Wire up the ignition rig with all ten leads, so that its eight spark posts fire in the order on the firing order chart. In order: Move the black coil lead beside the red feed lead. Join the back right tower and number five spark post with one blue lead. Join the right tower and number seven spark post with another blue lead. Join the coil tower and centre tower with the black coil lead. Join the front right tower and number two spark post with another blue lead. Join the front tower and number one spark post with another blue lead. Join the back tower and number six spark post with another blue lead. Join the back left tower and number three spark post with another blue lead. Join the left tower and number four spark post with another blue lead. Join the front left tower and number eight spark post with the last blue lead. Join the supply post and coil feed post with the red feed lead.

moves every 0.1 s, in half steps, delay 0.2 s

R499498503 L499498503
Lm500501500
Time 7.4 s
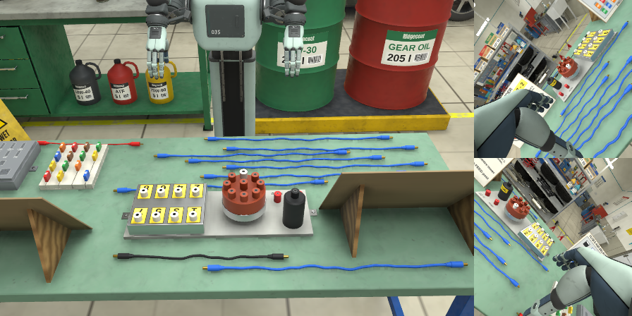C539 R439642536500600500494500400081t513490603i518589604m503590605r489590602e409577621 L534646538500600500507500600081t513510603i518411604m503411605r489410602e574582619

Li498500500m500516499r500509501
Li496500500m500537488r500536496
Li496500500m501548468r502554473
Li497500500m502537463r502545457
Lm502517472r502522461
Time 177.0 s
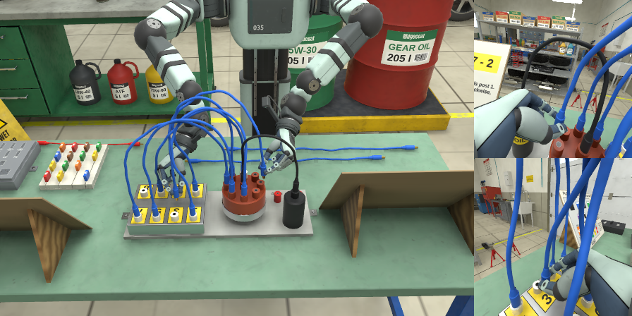C539 R453685444521568430404499470003t514529605i514550606m505538553r491536547e438619534 L510674450429555456449502586003t513471604i513449605m506462552r492464547e578610527

R500502493 L497504495
hold
hold
hold
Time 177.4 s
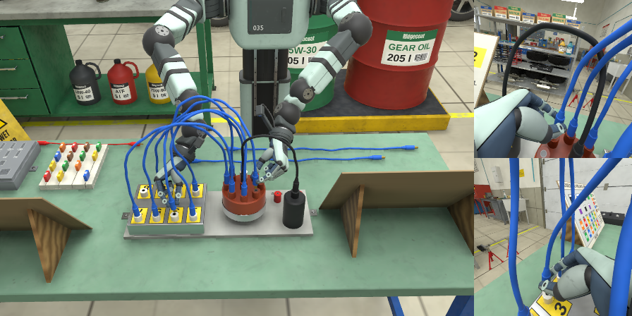C539 R451687439521567429403503474002t514529605i513550606m505538553r491536547e440621533 L507676446427553456449501586003t512471604i513449605m506462552r492464547e575613527

hold
hold
hold
hold
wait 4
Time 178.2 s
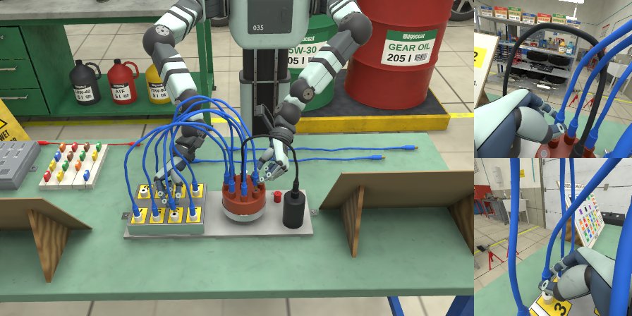C539 R451687439521567429403503474002t514529605i513550606m505538553r491536547e440621533 L508676446427553456449501586003t512471604i513449605m506462552r492464547e575613527

hold
R502498503
R502498503499500503500 L501502502
R504500502502502506500 L503508501
R504502502501502509500 L504512502
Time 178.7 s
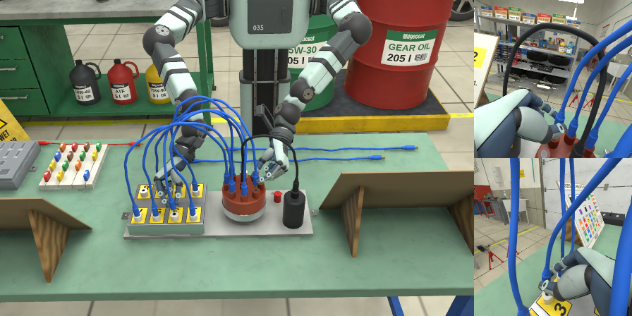C539 R451687439521567429403503474002t514529605i513550606m505538553r491536547e440621533 L508676446427553456449501586003t512471604i513449605m506462552r492464547e575613527

R505500504501502509500 L504514502
R503500505501502509500 L503514501504500502500
R502500503500502507500 L503512501505500504500
L504508502504500502500t500490497
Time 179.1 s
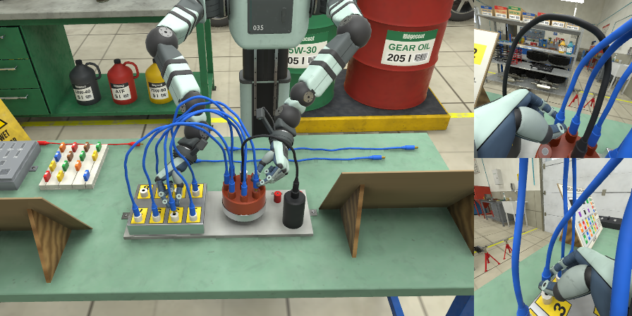C539 R452688439517569429403498475002t514529605i513550606m505538553r491536547e443622532 L508679446427553456449501586003t512471604i513449605m506462552r492464547e575615527

Lt499488496i502511497
Lt499485495i502513496
Lt500483493i503516494
Lt500481493i503518493
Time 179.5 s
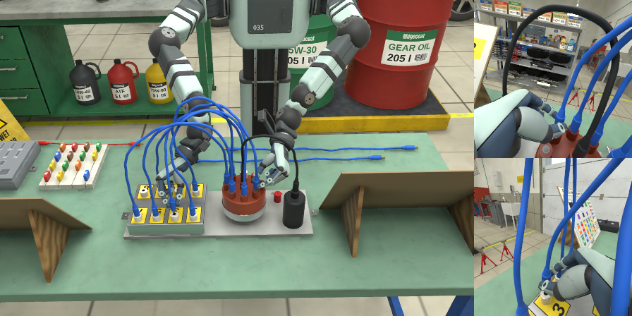C539 R452688439514569429403495476002t514529605i513550606m505538553r491536547e444622532 L508680446426553458449498586003t514471605i513449605m506462552r492464547e575616527

Lt500480492i503519492
L501502502t500479491i503521491
hold
hold
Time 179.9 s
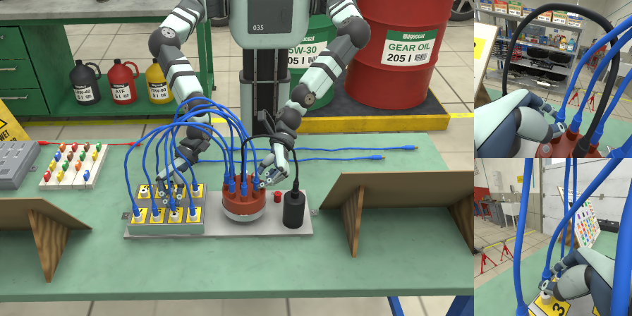C539 R452688439514569429403495476002t514529605i513550606m505538553r491536547e444622532 L508680446426553458449498586003t513471604i513449605m506462552r492464547e575616527

hold
hold
R502500503 L501508504
R502502503 L502516506502500499500
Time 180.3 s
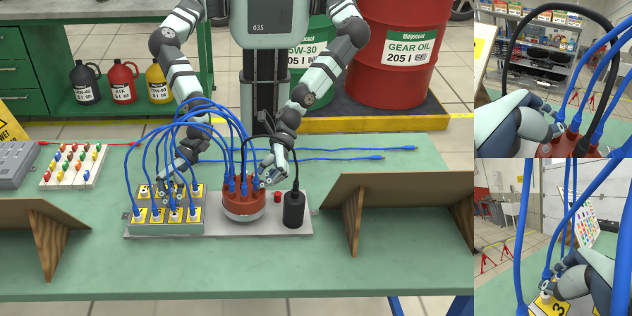C539 R452688439514569429403495476002t514529605i513550606m505538553r491536547e444622532 L508680446426553458449498586002t513471604i513449605m506462552r492464547e575616527

R503504505 L501522509503500498500
R502506503 L502528511
R503508501503500501500 L501532512
R502510499 L499536513505502497500
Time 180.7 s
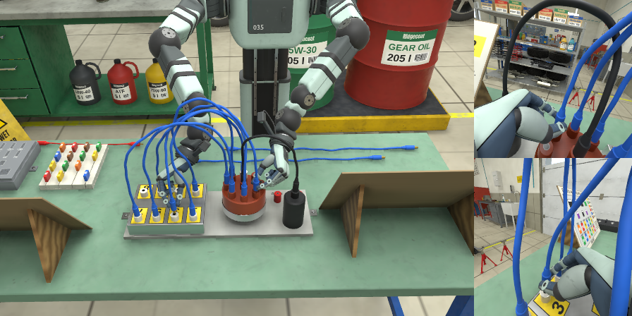C539 R452689440514569429403495476002t514529605i513550606m505538553r491536547e444623532 L508681446426553457449498586002t514470604i514449605m506462552r492464547e575617527

R502510499503500501500
R502512499504500499500 Lt500479491
R502512499504500499500
L499528510
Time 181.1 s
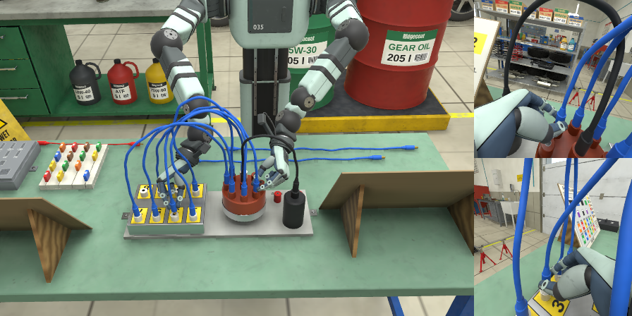C539 R452690439514570430403496476002t515530604i513551606m505538553r491536547e446624531 L508683447427553457449498586002t516470604i514449605m506462552r492464547e574618527

hold
Rt499522491i505476489
R504508502
R504502502 L498518508
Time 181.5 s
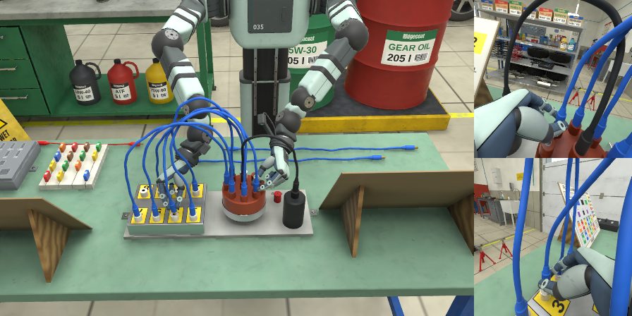C539 R452690439514570430403496476002t516530604i513551606m505538553r491536547e446624531 L508683447426553457449498586002t517470604i514449605m506462552r492464547e574618527

R501498502 L499510506
R500492500 L502502503
R501488502 L502498503
R501488502 L502498503
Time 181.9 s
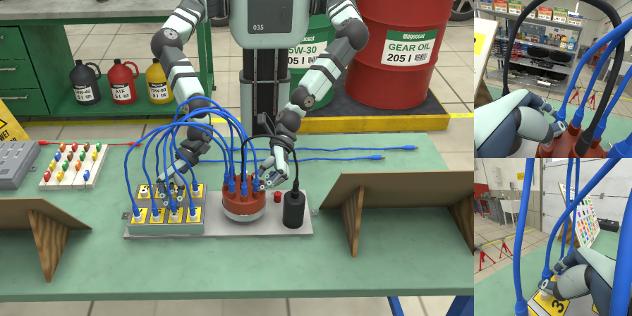C539 R452690439514571431403496476002t515530605i513551606m505538553r491536547e446623531 L508683446427553458449498586002t516470604i514449605m506462552r492464547e574617527

R502492503
hold
hold
hold
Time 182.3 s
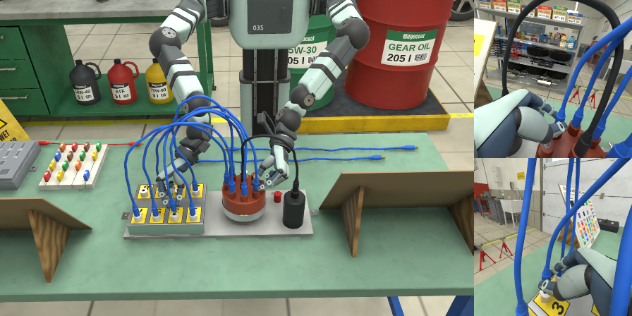C539 R452689439514571431403496476002t514529605i513551606m505538553r491536547e445622531 L508682446427554459449497586002t515470604i514449605m506462552r492464547e575616527

Lt502478490i503520491
R501500502
R501506502 L504500502
R502510503501500502500 Lt501481493i501517493
R503512505501500504500 Lt500488496i499511496r500499500
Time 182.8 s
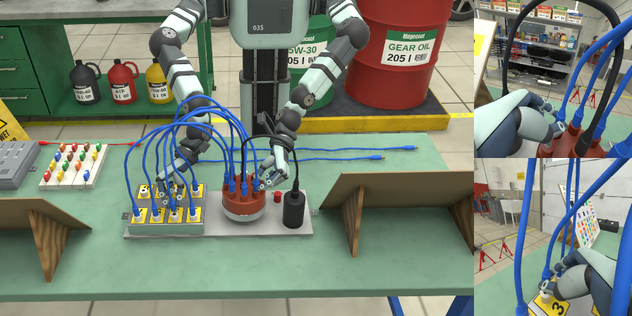C539 R452689439514571431403496476002t514529605i513551606m505538553r491536547e445622531 L508682446427555459449497586002t515470604i516449605m506462552r492464547e575616527

R505512504499500506500 Lt500490497i499508497
Rt500522490 Lt501488496i500509497
Lt502485495i501512496
Lt502483494i502514495
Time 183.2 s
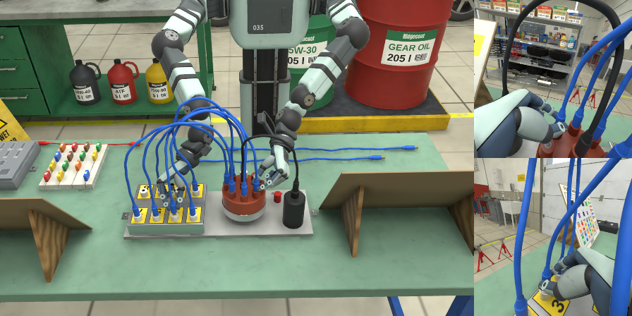C539 R452691439512571431403493476002t514529605i513551606m505538553r491536547e446624531 L508682446427555459449497586003t515471605i514449605m506462552r492463547e575616527

Lt502481493i502516494
R502506503501500502500 Lt502478491i503519492
R503512505 Lt503478490i504520491
R504518507503500501500
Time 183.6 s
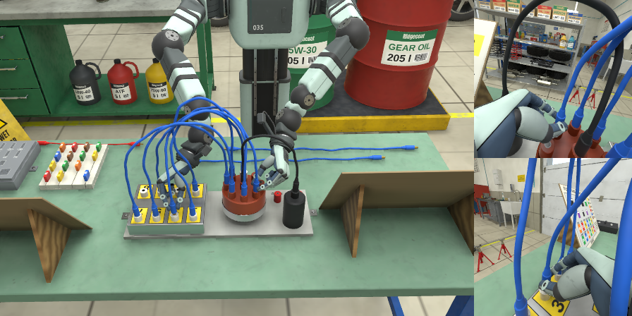C539 R452691439512571431403493476002t514530604i513551606m505538553r491536547e447624531 L508682446427554459449497586002t515470604i513449605m506462552r492463547e574616527

R506522508 Li504520492
R506528508504498499500
R507532510506498501500t498521491i505475488
R508536512t500522491i505476489
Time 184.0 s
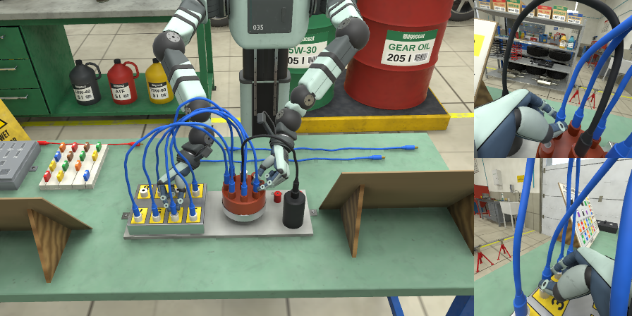C539 R452693439512571430403493476002t516530604i513551606m505538553r491536547e447625531 L508682446427554459449497586002t515470604i513448605m506462552r492463547e574617527

R507532510507498500500
R507528510
hold
hold
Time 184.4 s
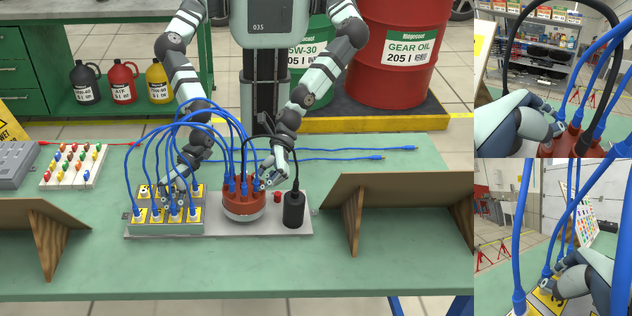C539 R452694440512571431403493476001t518531604i513551606m505538553r491536547e448626531 L508682446427555459449497586002t515470604i513448605m506462552r492463547e574617527

hold
R506518506t497511496i502487496 Lt501489496i501511496
R504514507t499500500i500499500 Lt499500500i500501500
R503506505t500499500i500501500 Lt500501500i500499500
R501496502
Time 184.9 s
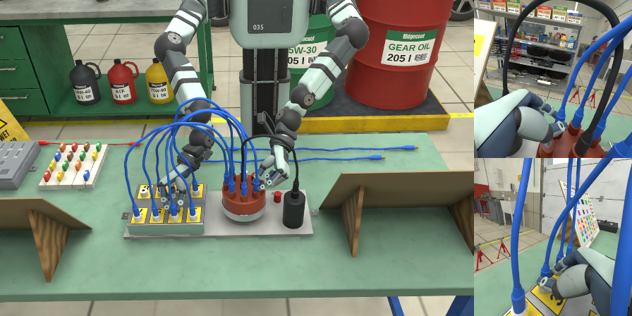C539 R452695440512572431403493476001t520531604i513551606m505538553r491536547e448626531 L508682446427555459449497586002t515470604i513448605m506462552r492463547e574617527

R500488500t499499500i500500499 Lt500500499i500499500
R499488503t500499500 L502496503i500498500
R501490504t500495500i500504500 Lt499504500i500495500
R500492507t496491500i500506499m500500503r500499504 L502494503t498507500i500494500m500501504r500501504
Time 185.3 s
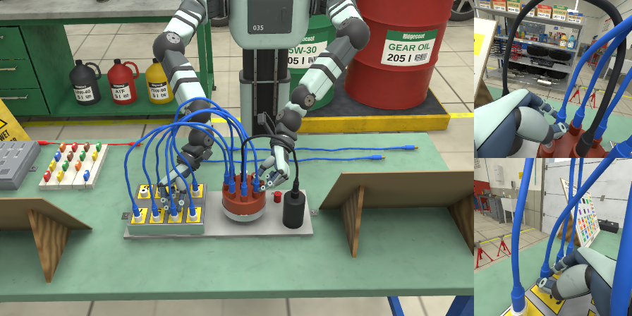C539 R452695440512573433403493475004t520529604i513554606m505538553r491536547e447625531 L508683446427555459449497586006t516473605i513447605m506462552r492463547e575616527

R498488516t495492500m500500504r500499505 L507492507t497507500i499496500m500502506r500503505
R495482525499498503500t494495500i500502500m500499507r500500506 L515488512499500498500t498504500i500499500m499500506r500501505
R495474537503492508500m500499506r500499505 L530488521501502494500i500501500m499500505r500501504
R500470543504486514500m500499505r500499504 L544490531502504489500t499500500i500501500m500500505r500501504
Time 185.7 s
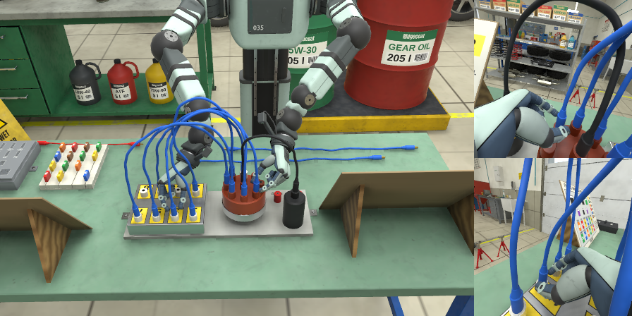C539 R452693442512573433403493475013t517522604i513558605m505537555r491535550e445624531 L509682447427555459449497586013t514478604i513442605m506463555r492465550e575616527

R507466546504480521500t499500500i500499500m500500502 L557496539504506481500m500501503
R509464547507476524500m500500502 L564502546507508474500m500500502e543466507
R510464548508474526500t499500500r500500501 L569508550509508470500r500500501e544464512
R512466547508474526500 L571512549509510467500e537466512
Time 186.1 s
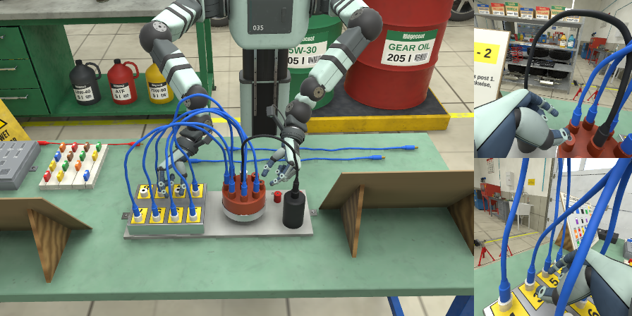C539 R452686451511576436409483463015t513520604i513559606m505536561r491534555e436615535 L520681453432563463452500588014t513480604i513442605m505464562r492466555e586607528

R511468546506474527500 L571512549509510467500
R511470546509474528500 L571512549509510467500
R509482549512476526500e483476514 L569512550508510466500
R505496554515478523500 L569514550508510466500
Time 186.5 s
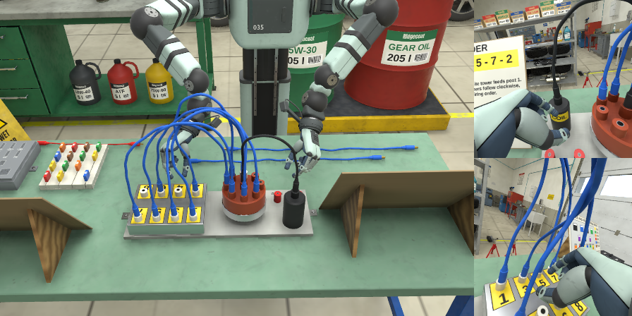C539 R454680459508581442421470447015t513520604i513559606m505536562r491534556e432608537 L533683463445578471458505591014t513480604i513442605m505463562r492466555e592600530

R501514559520480523500 L568514548509510467500
R500526562523482523500 L568512548509510467500
R499532563525484524500 L568514548509510467500
R500534565525484524500 L568514548509510467500
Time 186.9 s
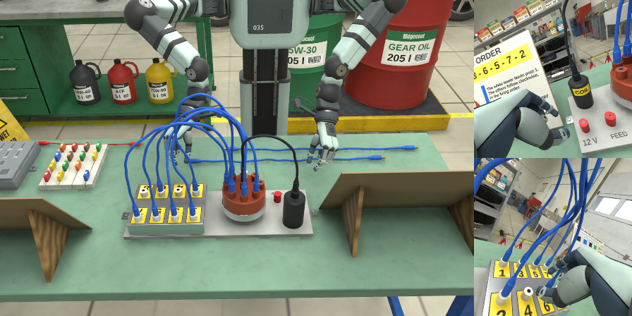C539 R455680473500589455439464429015t513520604i513559606m505536562r491534556e429603540 L551687474467593480468509594014t513480604i513442605m505463562r492466555e598592535

R500534565525484524500 L568514548509508467500
R499534563525484524500 L568514548507508467500
R500532562525482524500 L569514550508510466500
R501530559524482522500e532492483 L569514550509510467500
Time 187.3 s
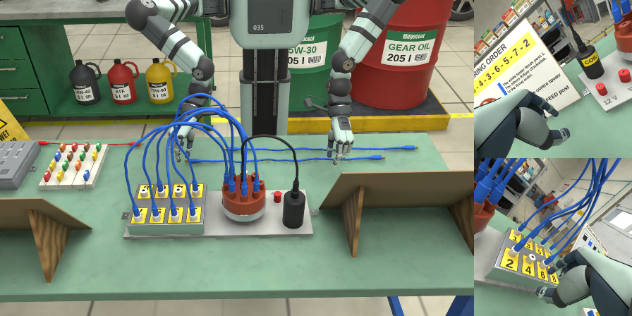C539 R454688487489595472455470416015t513520604i513559606m505536562r491534556e431604538 L567690485490599488477509597014t513480604i513442605m505463562r492466555e600587537

R504524553524482522500e552478477 L568514548509510467500e507498503
R508516545523482523500e564472477 L568516548509510467500
R509510539521480524500e570470480 L569518550509510467500
R510508537519480526500e574474482 L569516550507510467500
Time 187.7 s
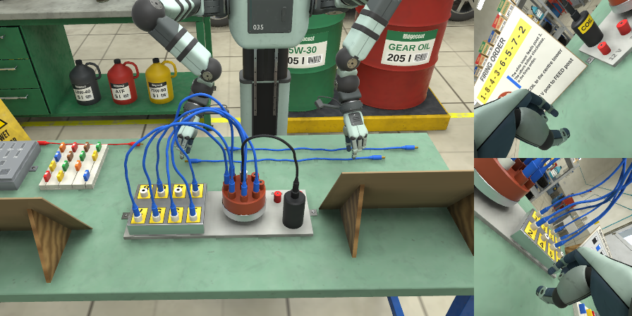C539 R454694499475596487472480406015t513520604i513559606m505536562r491534556e441600534 L582694495514599494487508599014t513480604i513442605m505463562r492466555e601586538

R509508535521480524500e572482486 L568516551507508467500
R509510535521480524500e572488488 L564518549509508467500
R508516531517482522500 L554524541508508473500
R507524524514486517500 L544528533506506479500
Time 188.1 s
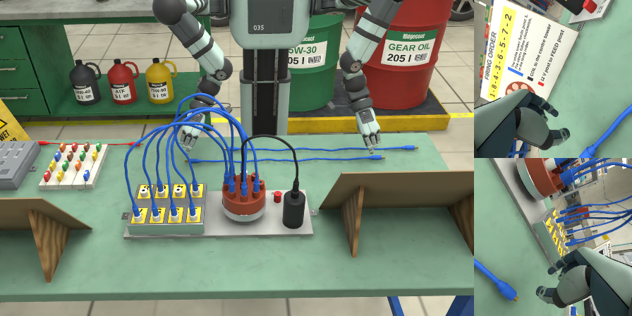C539 R456696507459591497489492401015t513520604i513559606m505536562r491534556e456595531 L598697506538593498495504600014t513480604i513442605m505463562r492466555e600588536

R504526517509492511500 L527528523503504486500
R501522509 L511524509502502492500
R499514506 L502512503
R499504503 L499502503
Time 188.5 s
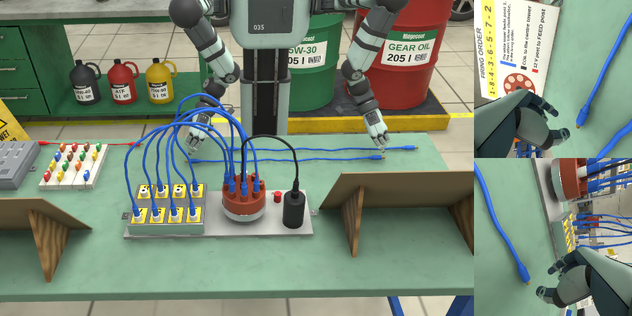C539 R457701511450586501498500400015t513520604i513559606m505536562r491534556e462599529 L607702511549587500500501600014t513480604i513442605m505463562r492466555e598593534

hold
hold
hold
hold
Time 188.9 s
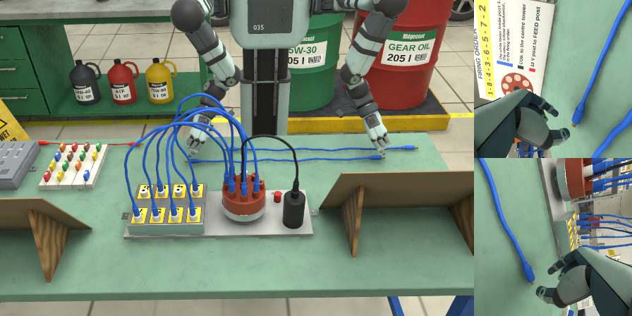C539 R457702511449586501498500400015t513520604i513559606m505536562r491534556e463601529 L607704512551586500500500600014t513480604i513442605m505463562r492466555e598595533

R498500501 L497498502
L496498501
R497500502
hold
hold
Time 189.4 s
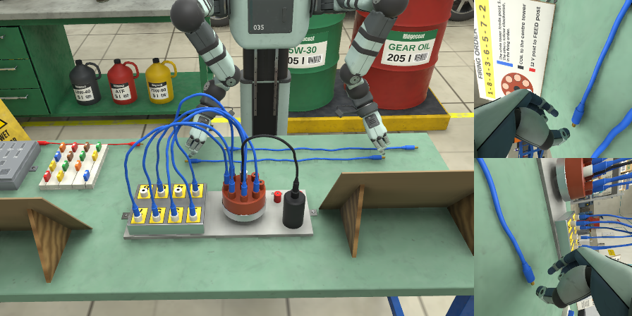C539 R457702511449586501498500400015t513520604i513559606m505536562r491534556e462601529 L607704512551586500500500600014t513480604i513442605m505463562r492466555e597595533

hold
R504510502500498500500 L495508503
R506520501 L491518504
R507528500500498500500 L488524503
